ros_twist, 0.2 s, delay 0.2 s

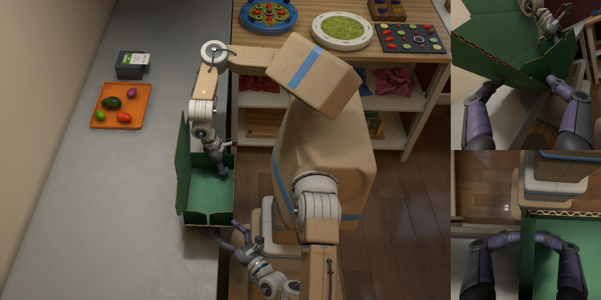R 267 -116 5, -37 0 -93, -1 100 1, 4, tips 0 -11 128, 0 10 129. L 263 166 64, 64 -77 2, -69 -58 -42, 74, tips 0 45 146, 0 -46 147. Base. Camera 225 843 1219, 3 -65 -76, -100 -5 0

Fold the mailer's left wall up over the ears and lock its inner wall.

right_twist: {linear: {x: 0.002, y: 0.000, z: 0.000}, angular: {x: 0.00, y: 0.00, z: 0.00}}
right_gripper: {position: 0.000}
right_thumb: {thumb_x: 0.000, thumb_y: 0.000, thumb_z: 0.000}
right_index: {index_x: 0.000, index_y: 0.000, index_z: 0.000}
left_twist: {linear: {x: 0.062, y: -0.020, z: 0.020}, angular: {x: 0.35, y: -0.09, z: -0.79}}
left_gripper: {position: 0.072}
left_thumb: {thumb_x: 0.000, thumb_y: 0.000, thumb_z: 0.000}
left_index: {index_x: 0.000, index_y: 0.000, index_z: 0.000}
cmd_vel: {linear: {x: 0.000, y: 0.000}, angular: {z: 0.00}}
